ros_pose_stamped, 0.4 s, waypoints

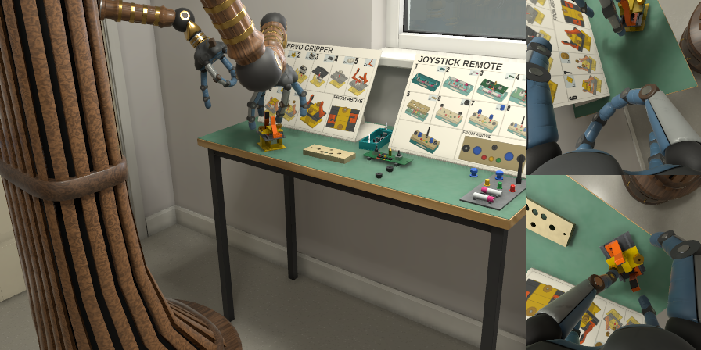R 609 18 90, 0 0 -100, 16 99 0, 75, tips 0 0 178, 95 1 179, 0 95 179, -94 0 179. L 657 286 147, 26 -56 -79, -91 -43 0, 0, tips 0 8 162, 131 0 169, 0 -8 162, -131 0 169. Base. Camera -637 -1315 629, 61 70 -37, 74 -67 -6
right_pose: {position: {x: 0.6094, y: 0.0181, z: 0.0899}, orientation: {x: 0.078, y: 0.997, z: -0.002, w: 0.000}}
right_gripper: {position: 0.0747}
right_thumb: {thumb_x: 0.0000, thumb_y: 0.0003, thumb_z: 0.1785}
right_index: {index_x: 0.0948, index_y: 0.0005, index_z: 0.1794}
right_middle: {middle_x: -0.0001, middle_y: 0.0946, middle_z: 0.1787}
right_ring: {ring_x: -0.0944, ring_y: -0.0004, ring_z: 0.1785}
left_pose: {position: {x: 0.6567, y: 0.2861, z: 0.1475}, orientation: {x: 0.798, y: -0.507, z: 0.275, w: 0.175}}
left_gripper: {position: 0.0000}
left_thumb: {thumb_x: 0.0000, thumb_y: 0.0081, thumb_z: 0.1622}
left_index: {index_x: 0.1312, index_y: -0.0001, index_z: 0.1686}
left_middle: {middle_x: -0.0002, middle_y: -0.0084, middle_z: 0.1621}
left_ring: {ring_x: -0.1309, ring_y: 0.0000, ring_z: 0.1687}
base: {forward: 0.0000, left: 0.0000, turn_left: 0.000}

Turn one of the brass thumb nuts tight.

right_pose: {position: {x: 0.6097, y: 0.0183, z: 0.0901}, orientation: {x: -0.341, y: 0.940, z: 0.001, w: -0.001}}
right_thumb: {thumb_x: 0.0000, thumb_y: 0.0000, thumb_z: 0.1786}
right_middle: {middle_x: -0.0001, middle_y: 0.0938, middle_z: 0.1793}
right_ring: {ring_x: -0.0947, ring_y: -0.0004, ring_z: 0.1785}
left_pose: {position: {x: 0.6566, y: 0.2858, z: 0.1474}, orientation: {x: 0.798, y: -0.507, z: 0.275, w: 0.175}}
left_thumb: {thumb_x: 0.0000, thumb_y: 0.0066, thumb_z: 0.1611}
left_index: {index_x: 0.1313, index_y: -0.0001, index_z: 0.1685}
left_middle: {middle_x: -0.0002, middle_y: -0.0056, middle_z: 0.1605}
left_ring: {ring_x: -0.1308, ring_y: 0.0000, ring_z: 0.1687}
